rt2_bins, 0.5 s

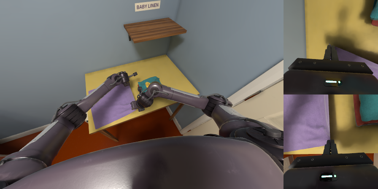R 432 -31 46, 30 24 -92, 15 -97 -20, 2. L 711 18 47, 64 -3 -77, -76 -19 -63, 2. Base. Camera 126 -14 671, 54 -10 -83, -18 -98 0

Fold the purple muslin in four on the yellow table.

0 124 139 159 97 130 130 255 124 140 159 113 129 135 253 128 128 128
